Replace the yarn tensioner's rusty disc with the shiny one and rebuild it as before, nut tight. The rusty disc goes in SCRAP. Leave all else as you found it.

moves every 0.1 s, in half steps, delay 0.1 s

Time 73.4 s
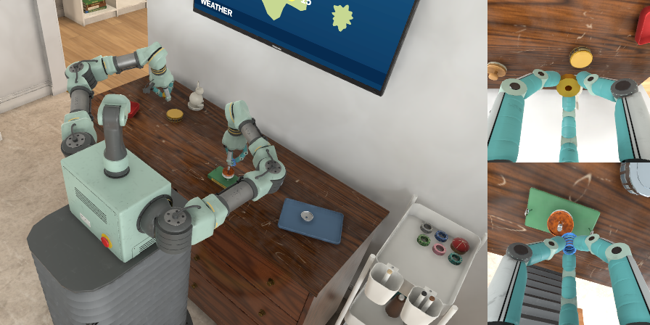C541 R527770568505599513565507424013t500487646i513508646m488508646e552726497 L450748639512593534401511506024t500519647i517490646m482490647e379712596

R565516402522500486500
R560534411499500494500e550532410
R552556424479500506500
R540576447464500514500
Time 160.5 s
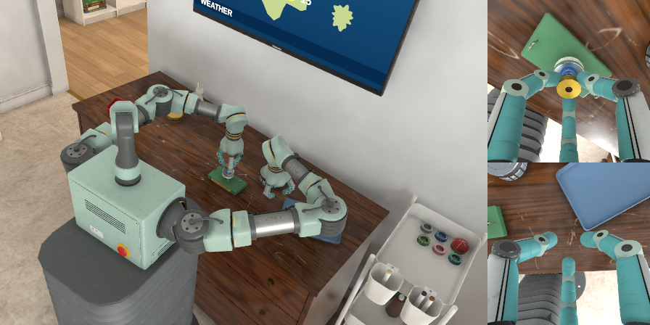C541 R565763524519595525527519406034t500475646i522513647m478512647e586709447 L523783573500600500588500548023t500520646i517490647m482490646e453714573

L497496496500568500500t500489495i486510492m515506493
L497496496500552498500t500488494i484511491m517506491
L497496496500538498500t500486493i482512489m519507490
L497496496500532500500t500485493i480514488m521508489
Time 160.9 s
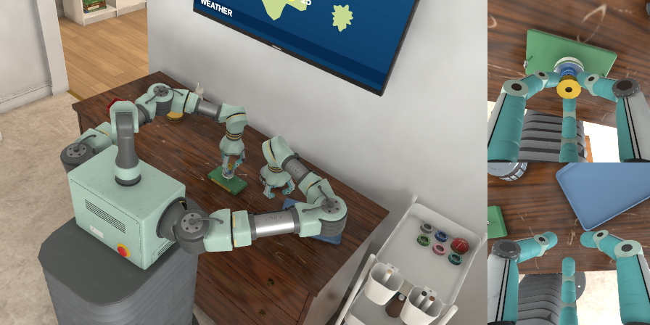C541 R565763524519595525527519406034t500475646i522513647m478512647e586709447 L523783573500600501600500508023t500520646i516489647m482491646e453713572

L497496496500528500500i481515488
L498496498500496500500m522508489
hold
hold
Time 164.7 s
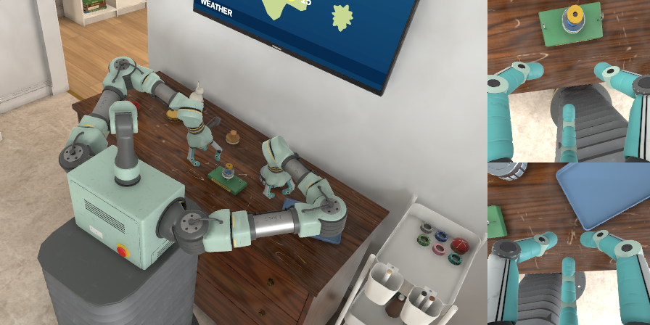C541 R565762523519595525527519406034t500475646i522513647m478512647e586709447 L498759556528594518592479468069t500543646i537479647m463479646e422695580

hold
hold
hold
hold
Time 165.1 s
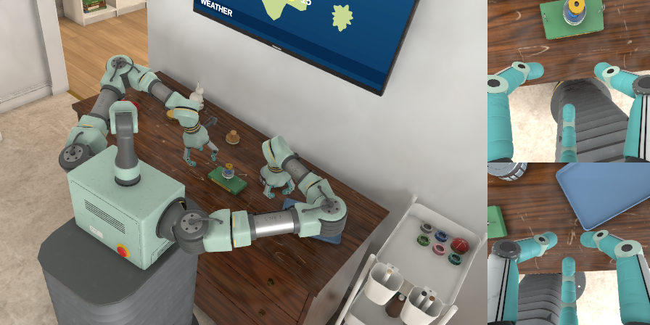C541 R565763524519595525527519406034t500475646i522513647m478512647e586709447 L496758555527595517593479468069t500543646i537479647m463479646e420693580

L496496499
hold
hold
hold
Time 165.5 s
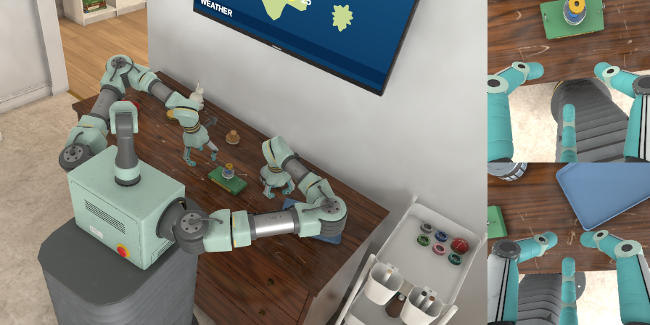C541 R565762524519595525527519406034t500475646i522513647m478512647e586709447 L496757555527595517593480468069t500543646i537479647m463479646e420693580

hold
hold
hold
hold
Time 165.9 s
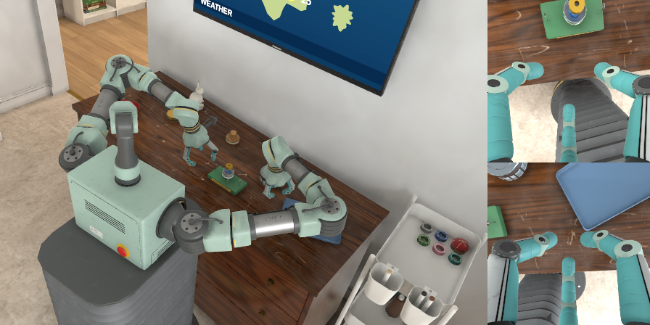C541 R565762524519595525527519406034t500475646i522513647m478512647e586709447 L496757555527595517593480468069t500543646i537479647m463479646e420693580

done
